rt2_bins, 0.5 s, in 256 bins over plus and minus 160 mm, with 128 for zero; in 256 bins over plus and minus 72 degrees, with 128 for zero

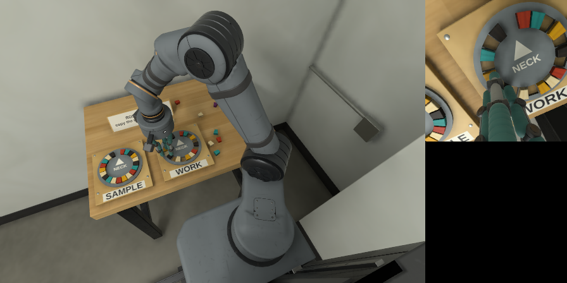R 436 155 41, 0 0 -100, 26 -97 0, 22. Base. Head -22 56. Camera 6 143 682, 52 -21 -83, -37 -93 0

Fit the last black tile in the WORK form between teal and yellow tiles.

0 132 75 138 128 128 112 171 128 128 128 128 128
